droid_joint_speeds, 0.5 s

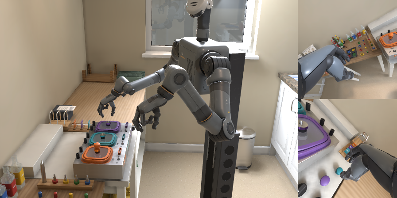R joints -8 49 -20 111 20 -52 39, 505 -344 956, 0 1 -100, 100 -6 0, 42, tips 17 17 124, 26 76 125, 6 76 125, -13 41 66. L joints 6 37 29 130 46 -107 7, 455 436 1240, 0 -1 -100, -100 -1 0, 36, tips 17 -20 124, 26 -73 124, 6 -73 124, -13 -40 67. Torso joints 843. Base. Camera 734 1464 1767, -25 -90 -36, -96 26 1

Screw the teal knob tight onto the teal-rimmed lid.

[0.01, -0.04, -0.03, -0.11, -0.03, 0.09, -0.03, 0.56, 0.000, 0.000, 0.000, 0.000, 0.000, 0.000, 0.000, 0.000, 0.000, 0.000, 0.000, 0.000, 0.00, 0.00, 0.00, 0.00, 0.00, 0.00, 0.00, 0.62, 0.000, 0.000, 0.000, 0.000, 0.000, 0.000, 0.000, 0.000, 0.000, 0.000, 0.000, 0.000, 0.000, 0.000, 0.000, 0.000]
